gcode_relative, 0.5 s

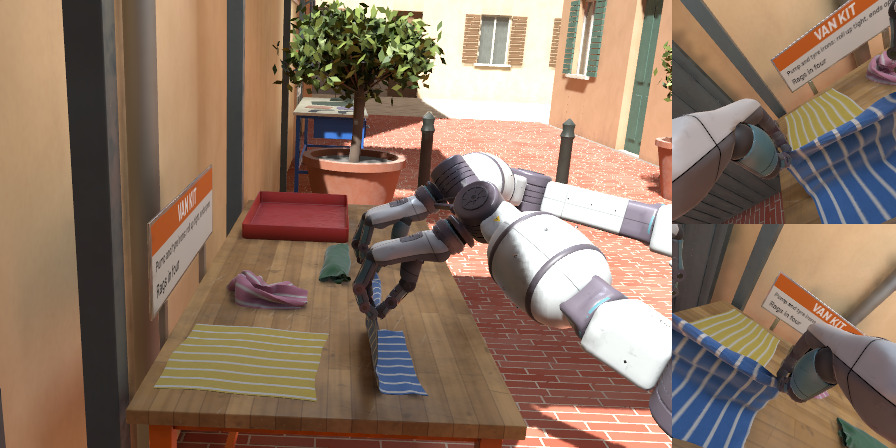R 872 -157 1007, 24 0 -97, 97 1 24, 0, tips 20 52 152, 28 68 154, 6 66 153. L 874 94 1010, 24 1 -97, -97 0 -24, 0, tips 21 -52 151, 30 -70 154, 6 -69 152. Base. Camera 963 1219 1459, -1 -97 -26, -100 -1 4

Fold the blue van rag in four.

T1 G91 G1 X31.5 Y0.2 Z-28.9 A0.2 B4.5 C0.0 S0.0
T2 G91 G1 X31.6 Y0.0 Z-29.4 A0.1 B4.1 C0.0 S0.0
